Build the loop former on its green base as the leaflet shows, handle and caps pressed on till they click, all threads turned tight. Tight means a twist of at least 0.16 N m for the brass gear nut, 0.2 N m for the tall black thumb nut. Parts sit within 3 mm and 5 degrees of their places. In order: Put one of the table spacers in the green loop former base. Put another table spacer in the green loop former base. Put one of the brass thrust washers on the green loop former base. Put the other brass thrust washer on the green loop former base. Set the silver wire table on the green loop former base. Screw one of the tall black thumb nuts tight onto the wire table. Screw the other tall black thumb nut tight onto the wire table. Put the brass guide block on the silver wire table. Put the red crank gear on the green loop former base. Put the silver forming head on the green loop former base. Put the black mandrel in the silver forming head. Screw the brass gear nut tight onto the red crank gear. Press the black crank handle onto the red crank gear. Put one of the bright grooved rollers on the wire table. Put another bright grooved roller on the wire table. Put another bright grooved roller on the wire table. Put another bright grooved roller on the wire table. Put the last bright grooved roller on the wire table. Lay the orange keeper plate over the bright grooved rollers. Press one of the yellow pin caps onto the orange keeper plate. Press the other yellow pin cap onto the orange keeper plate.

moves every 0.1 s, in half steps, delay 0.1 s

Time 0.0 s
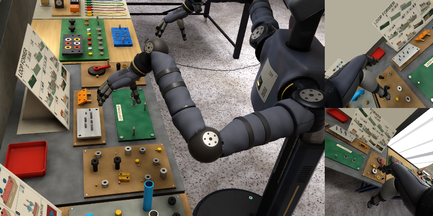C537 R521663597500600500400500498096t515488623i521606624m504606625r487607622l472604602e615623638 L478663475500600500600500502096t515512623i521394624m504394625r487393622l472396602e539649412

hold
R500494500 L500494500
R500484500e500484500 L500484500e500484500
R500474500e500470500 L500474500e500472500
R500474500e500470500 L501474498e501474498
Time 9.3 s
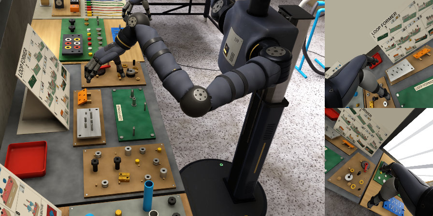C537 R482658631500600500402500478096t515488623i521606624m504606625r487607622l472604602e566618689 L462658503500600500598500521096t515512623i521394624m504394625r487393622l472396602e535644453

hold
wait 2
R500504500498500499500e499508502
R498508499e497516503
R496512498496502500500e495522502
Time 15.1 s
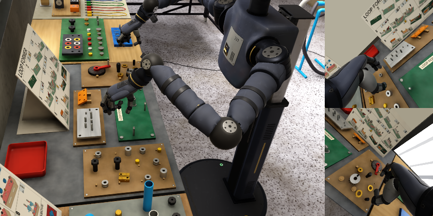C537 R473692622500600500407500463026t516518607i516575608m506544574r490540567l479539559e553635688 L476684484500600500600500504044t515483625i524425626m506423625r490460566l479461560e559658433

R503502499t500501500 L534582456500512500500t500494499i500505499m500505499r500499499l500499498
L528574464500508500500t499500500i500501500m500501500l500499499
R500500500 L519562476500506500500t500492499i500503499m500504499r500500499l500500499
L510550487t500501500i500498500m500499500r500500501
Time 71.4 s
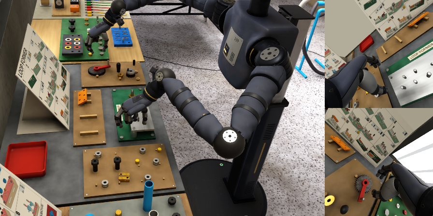C537 R437693614500600500407500463041t515518624i524575625m506575625r490540566l479539560e523632670 L486701490500600500598500520068t515496625i523412625m506413625r490460566l479460559e563666434

L475500396t500489500i500511500m500507500
L476500398t500491500i500505500m500505500
L480504409t501500500i500501500
L484504421t501491498i500506499m500508498r500500498l500500499
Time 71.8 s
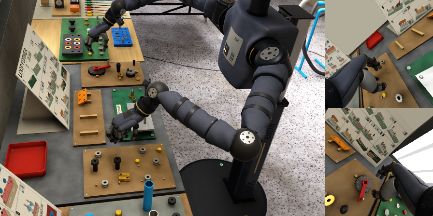C537 R437693614500600500407500463041t515518624i524575625m506575625r490540566l479539560e523632670 L481701468500600500598500520042t515483625i523426625m506424625r490460566l479460559e571661428

R500500500 L486510442500500500500t500499500i500501500m500501500r500499500l500501500
L491514461t500488498i500505499m500505499r500500499l500500499
L495510481t500502501i500498501m500498501r500500501l500500501
hold
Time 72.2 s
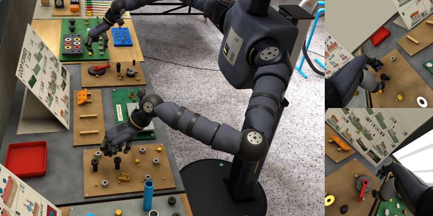C537 R437693614500600500407500463041t515518624i524575625m506575625r490540566l479539560e523632670 L477703455500600500598500520034t515478624i523429625m506428625r490460565l479461559e575660426

Lt500505501
hold
L500502500
L500510500
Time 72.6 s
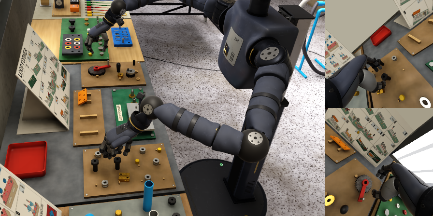C537 R437694614500600500407500463041t515518624i524575625m506575625r490540566l479539560e523632670 L477703454500600500598500520037t515479625i523427626m506427625r490460566l478461560e575660426

L502518501
L502524501
L500524500
L500522500
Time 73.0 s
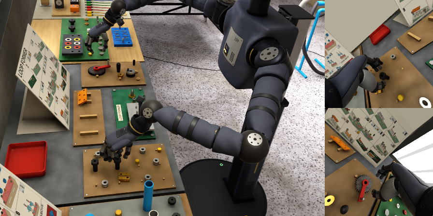C537 R437693614500600500407500463041t515518624i524575625m506575625r490540566l479539560e523632670 L477707454500600500598500520037t515480625i523427626m506427625r490460566l478461560e575661426

L500518500
L500510500
hold
hold
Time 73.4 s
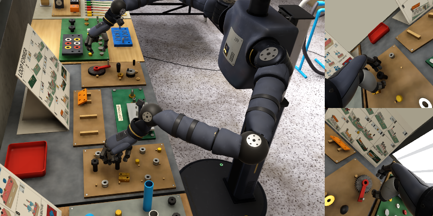C537 R437694614500600500407500463041t515518624i524575625m506575625r490540566l479539560e523632670 L477710454500600500598500520037t515480625i523427626m506427625r490460566l478461560e575662427

Lt500495500i500505500m500504500
Lt500494500i500506500m500505500
Lt500494500i500506500m500505500
Lt500495500i500506500m500505500
Lt500495500i500506500m500505500
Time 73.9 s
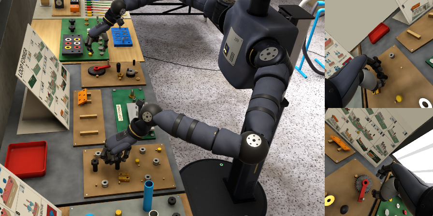C537 R436694614500600500407500463041t515518624i524575625m506575625r490540566l479539560e523632670 L477710454500600500598500520026t515474625i523433626m506432625r490460566l478461560e575662427

Lt500495500i500506500m500505500
Lt499500500i500502500m500505500
Lt500495499i500504499m500502499
Lt501486496i499507498m500504498r500500498l500500498
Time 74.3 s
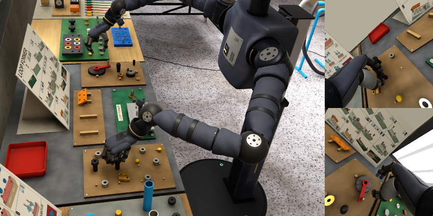C537 R437694614500600500407500463041t515518624i524575625m506575625r490540566l479539560e523632670 L477710454500600500598500520021t515473625i524437626m506437626r490460566l478461560e575662427

Lt502478492i499510496m500507496r500500497l501500497
L500498500t503477492i498511496m499509496
L502480501i498512496m499511496r500500497l501499497
L501458503500496500500r500500497
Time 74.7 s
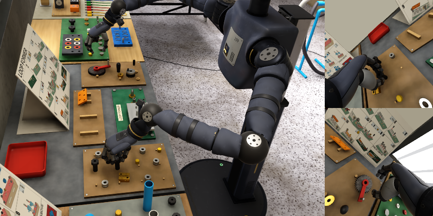C537 R436694614500600500407500463041t515518624i524575625m506575625r490540566l479539560e523632670 L477710454500600500598500520017t515469624i524438626m506436625r490460563l479461557e575662427

L504440517500482500500l500500498
L508436536500464500500r500500497l500500498e469486506
L513446556500446500500
L516466570500432500500r500499497l500499498
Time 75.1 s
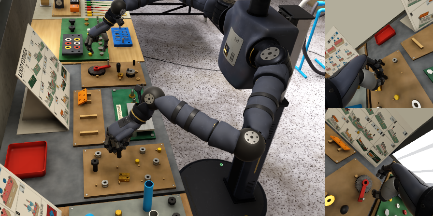C537 R437694614500600500407500463041t515518624i524575625m506575625r490540566l479539560e523632670 L479698459500600500593500538017t515470624i524439626m506437625r490460560l479460554e572660427

L517484577500424500500
L516494574498422499500
L514498565499434497500r500499498l500499498e421518566
L511498555501448498500e433466541
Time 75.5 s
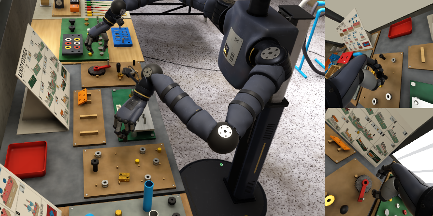C537 R436694614500600500407500463041t515518624i524575625m506575625r490540566l479539560e523632670 L482694474499600500560500580017t515470624i524439626m506437625r490459558l478459552e557664437

L512500549501454498500e437414521
L513500551500448500500m500511495r499498499e433382525
L515502561498434499500e422380556
L515502565498430499500e428398571
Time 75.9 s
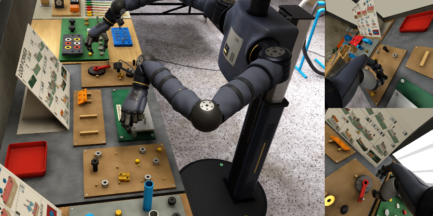C537 R437693614500600500407500463041t515518624i524575625m506575625r490540566l479539560e523632670 L485695485499600500527500596017t515470624i524439626m506437625r490457556l478458551e543650445

Re502496501 L515502561497436501500e442428573
L512506549497452501500e459458561
Re502502501 L508512532496468500500e474482545
L504510515496482500500e487492525
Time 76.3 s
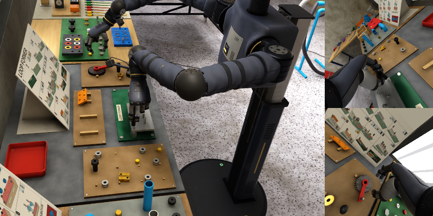C537 R437694614500600500407500463041t515518624i524575625m506575625r490540566l479539560e523632670 L488696497499600496483503598017t515470624i524439626m506437625r490457556l478458551e529633461

L502504505
hold
hold
hold
L500504500501500498500
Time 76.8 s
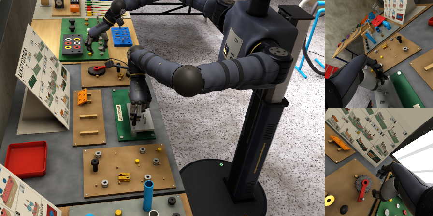C537 R436693614500600500407500463041t515518624i524575625m506575625r490540566l479539560e523632670 L488697498499600495480504598017t515470624i524439626m506437625r490457556l478458551e529633462

L499506502502500496500e498490506
L499506502500500496500e496482509
L499504502e496484509
L499504502e497490507
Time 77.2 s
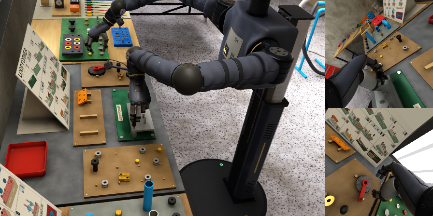C537 R436693614500600500407500463041t515518624i524575625m506575625r490540566l479539560e523632670 L488698498501600496480505598017t515470624i524439626m506437625r490457556l478458551e528631464

L500506500e498492506
L501506498e497488507
L500506500e497490507
L502508501e497492507
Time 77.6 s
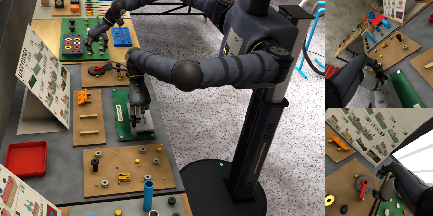C537 R436694614500600500407500463041t515518624i524575625m506575625r490540566l479539560e523632670 L488699498501600495480505598017t515470624i524439626m506437625r490457556l478458551e528629465

L502508501e497492507
Le498494506
L500502500i497513495
hold
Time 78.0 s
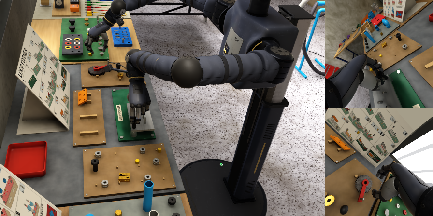C537 R436693614500600500407500463041t515518624i524575625m506575625r490540566l479539560e523632670 L488700498501600495480505598016t516469624i524438626m506437625r490457556l478458551e527627466

hold
L503500499506504501500t503471489i497516494m500515493e503492493
L504500500510512502500t503469488i497517494e508482486
L504500500508530501500t503469487i497518493e510470487
L504500502502550501500
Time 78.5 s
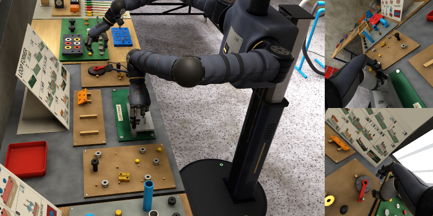C537 R436694614500600500407500463041t515518624i524575625m506575625r490540566l479539560e523631670 L488700498500600499484501599016t516469624i524439625m507437625r490457556l478458551e528625464

L502500501500576500500
L502500501501598498500
L502500501501608498500
L503500499502610501500
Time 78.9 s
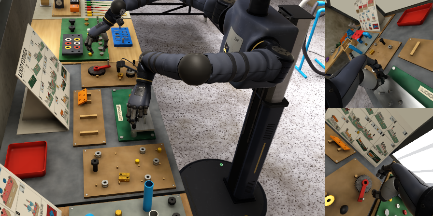C537 R436694614500600500407500463041t515518624i524575625m506575625r490540566l479539560e523631670 L488700498500600500535500594016t517469624i524439625m507437625r490457556l478458551e533620458

L503500499502610501500e564482427
L502500501500610500500
L502500501500610500500e570494434
L503502499502608501500
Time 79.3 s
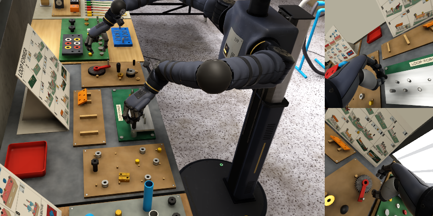C537 R437694614500600500407500463041t515518624i524575625m506575625r490540566l479539560e523632670 L488700498501600500591499541016t517469624i524439625m507437625r490457556l478458551e545617443

L503502499502600501500e553484462
L503502499500590500500
L502502501500576500500
L502502501502558501500
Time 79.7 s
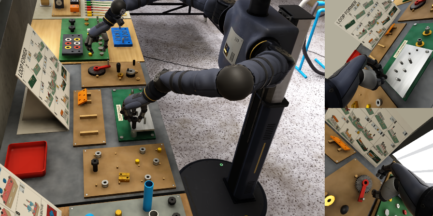C537 R437693614500600500407500463041t515518624i524575625m506575625r490540566l479539560e523632670 L489700498501600500595499470016t517469624i524439625m507437625r490457556l478458551e555613435

L501500498502546501500
L499500497500540500500e498496504
L498502499500538500500
L500502500500540500500e515572465
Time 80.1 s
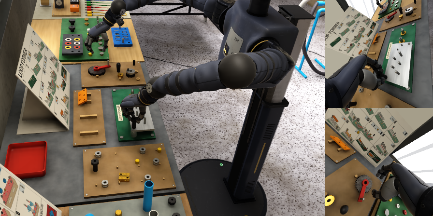C537 R436694614500600500407500463041t515518624i524575625m506575625r490540566l479539560e523632670 L489700498500600500578500437016t516469624i524440625m507437625r490457556l478458551e555608437

L501502498500548500500
L499502497500558500500
L500502500500564500500
L500502500500574500500
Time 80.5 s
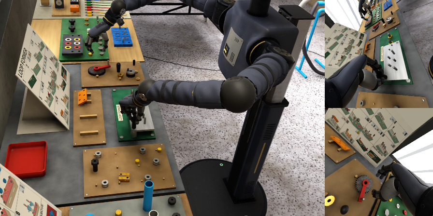C537 R437693614500600500407500463041t515518624i524575625m506575625r490540566l479539560e523632670 L489700498500600500547500412016t516469624i524440625m507437625r490457556l478458551e556626431

L500502500501592498500e452542532
L500502500501604498500t501469487i496516494
L499502502500610500500e428526561
L499502502500610500500
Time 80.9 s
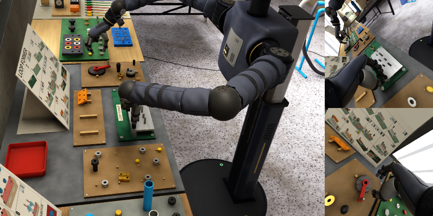C537 R437694614500600500407500463041t515518624i524575625m506575625r490540566l479539560e523632670 L489700498500600500491500400016t516470624i524440625m507437625r490457556l478458551e549632437

L499502502498610499500e427508580
L499502502498610499500
L498500504498610499500e441498581
L500500504498610499500
